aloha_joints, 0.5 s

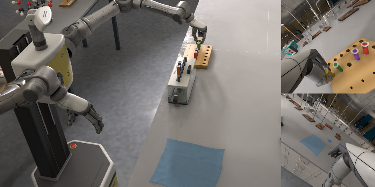R joints 99 107 -72 90 -76 79 -172, 520 -498 304, 0 0 -100, 100 0 0, 104, tips 9 -10 133, 25 112 135, 7 113 135, -11 113 131. L joints 93 74 -106 67 110 -39 8, 773 566 60, 0 -1 -100, -100 0 0, 2, tips 16 -37 134, 18 -63 135, 7 -47 70, -11 -44 62. Torso joints 643. Base. Camera 1076 -1348 1184, -28 74 -61, 95 28 -9
[1.631, 1.286, -1.858, 1.162, 1.921, -0.684, 0.141, 0.01, 0.016, -0.037, 0.134, 0.018, -0.063, 0.135, 0.007, -0.047, 0.070, -0.011, -0.044, 0.062, 1.735, 1.867, -1.260, 1.569, -1.330, 1.381, -3.002, 1.00, 0.009, -0.010, 0.133, 0.025, 0.112, 0.135, 0.007, 0.113, 0.135, -0.011, 0.113, 0.131, 0.643, 0.000, 0.000, 0.000]

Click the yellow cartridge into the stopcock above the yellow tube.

[1.681, 1.299, -1.824, 1.146, 1.919, -0.769, 0.131, 0.00, 0.021, -0.075, 0.116, 0.025, -0.027, 0.116, 0.007, -0.048, 0.068, -0.011, -0.046, 0.061, 1.734, 1.868, -1.261, 1.570, -1.330, 1.380, -3.003, 1.00, 0.009, -0.010, 0.133, 0.025, 0.112, 0.135, 0.007, 0.113, 0.135, -0.011, 0.113, 0.131, 0.643, 0.000, 0.000, 0.000]
